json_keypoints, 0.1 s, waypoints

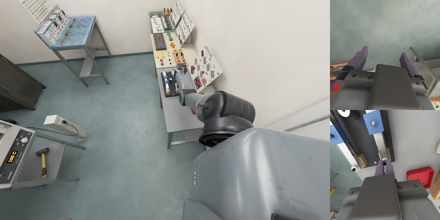R 208 -804 946, 0 0 -100, -95 -32 0, 9. L 579 275 1052, 0 0 -100, 0 -100 0, 94. Base. Head -77 60. Camera 175 -65 1755, 11 -48 -87, -98 -22 0
{"right": {"points": [207.3, -804.0, 1065.8, 221.4, -799.0, 945.9, 193.9, -808.2, 945.8]}, "left": {"points": [579.1, 275.4, 1171.5, 579.2, 218.5, 1051.5, 579.2, 332.5, 1051.6]}, "base": [0.0, 0.0, 0.000], "head": [-1.350, 1.050]}

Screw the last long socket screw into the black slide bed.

{"right": {"points": [207.8, -805.4, 1066.0, 218.6, -804.7, 946.1, 198.6, -805.3, 945.9]}, "left": {"points": [579.0, 275.0, 1171.3, 579.0, 218.0, 1051.3, 579.1, 332.0, 1051.3]}, "base": [0.2, -0.6, 0.000], "head": [-1.349, 1.051]}
